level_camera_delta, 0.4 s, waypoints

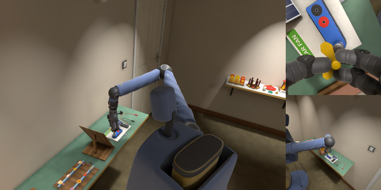R -178 1073 1310, -1 100 1, 49 1 -87, 2, tips 0 -14 158, 15 12 160, -15 10 160. Base. Camera 1950, 3 49 87, 100 -7 0

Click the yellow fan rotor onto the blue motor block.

R504502494499500499498t500502499i500498499m500499499 B500500500
